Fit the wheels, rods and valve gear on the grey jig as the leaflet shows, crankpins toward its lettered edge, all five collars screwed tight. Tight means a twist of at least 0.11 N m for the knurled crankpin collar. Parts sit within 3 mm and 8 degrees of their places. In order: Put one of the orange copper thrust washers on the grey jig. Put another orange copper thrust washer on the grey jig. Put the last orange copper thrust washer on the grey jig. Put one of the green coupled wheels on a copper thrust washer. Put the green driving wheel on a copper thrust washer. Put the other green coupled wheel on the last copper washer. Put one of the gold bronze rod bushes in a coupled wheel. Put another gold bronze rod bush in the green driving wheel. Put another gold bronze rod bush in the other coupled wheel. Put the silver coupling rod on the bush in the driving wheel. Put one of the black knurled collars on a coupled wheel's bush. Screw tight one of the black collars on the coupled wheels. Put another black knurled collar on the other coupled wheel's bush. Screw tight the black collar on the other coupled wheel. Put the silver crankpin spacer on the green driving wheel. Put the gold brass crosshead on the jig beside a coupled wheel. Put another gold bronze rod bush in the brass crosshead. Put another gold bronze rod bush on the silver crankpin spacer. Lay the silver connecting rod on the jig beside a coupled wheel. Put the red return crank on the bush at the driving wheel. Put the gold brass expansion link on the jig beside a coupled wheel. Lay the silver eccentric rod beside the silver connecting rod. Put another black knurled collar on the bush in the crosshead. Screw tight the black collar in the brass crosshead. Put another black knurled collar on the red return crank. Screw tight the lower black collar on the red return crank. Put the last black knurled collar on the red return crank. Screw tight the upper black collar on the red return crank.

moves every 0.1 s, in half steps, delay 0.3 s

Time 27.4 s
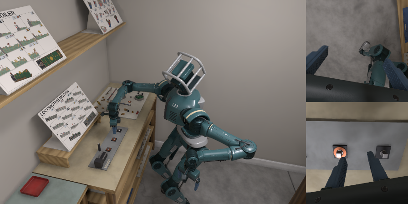C532 R436760568499600499501501600041e457706641 L555769456500600500429500570110e630705462

R521500630502508501500
R521500630500510500500
R523500632501510498500
R523500632501510498500
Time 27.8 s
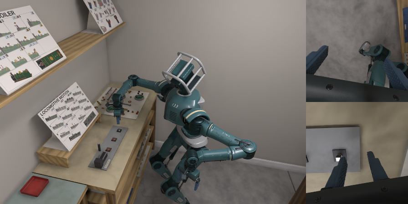C532 R440759592499600499505501600041e465706659 L555769456500600500429500570110e630705462

R521500630502508499500
R521500632502508501500
R521500630502508501500
R521500632501510498500
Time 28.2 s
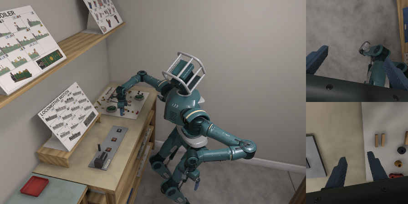C532 R444759619499600499512501599041e482705680 L555769456500600500429500570110e630705462

R522500628501508498500
R519500621500508500500e583498524
R519500615502506501500e574502518
R517500600502504501500e557502511
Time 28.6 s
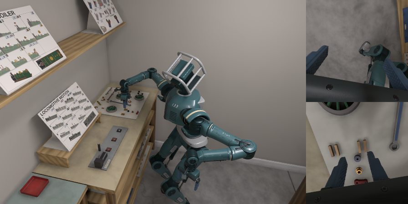C532 R448759650499600499519501598041e509703695 L555769456500600500429500570110e630705462

R514502587502504501500e544500506
R512506572
R509510558
R505514536
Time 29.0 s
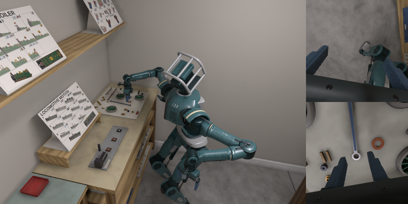C532 R451760672499600500523500597041e522704697 L555769456500600500429500570110e630705462

R502518517
R500516506
hold
R500502500
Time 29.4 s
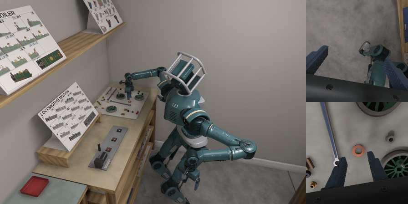C532 R452762680499600500523500597041e525703698 L555769456500600500429500570110e630705462

hold
R501502498
hold
R500500500
hold
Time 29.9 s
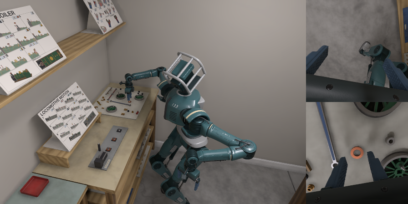C532 R452763680499600500523500597041e525703698 L555769456500600500429500570110e630705462

R500502500
R500512500498502499500
R500524500
R502530501
R502530501500502500500
R502524501
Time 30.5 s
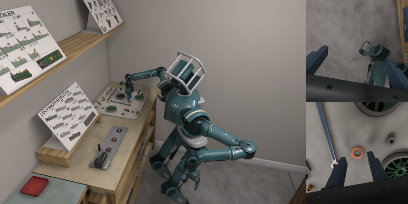C532 R452765680499600500524501597041e525703698 L555769456500600500429500570110e630705462

R500518500
R500510500
hold
hold
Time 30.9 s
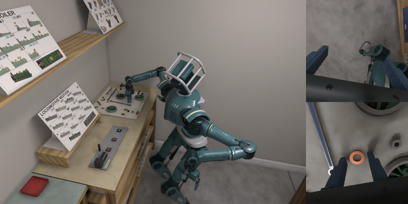C532 R453770680499600499525501597041e525703698 L555769456500600500429500570110e630705462

R500500500500500500475
hold
hold
hold
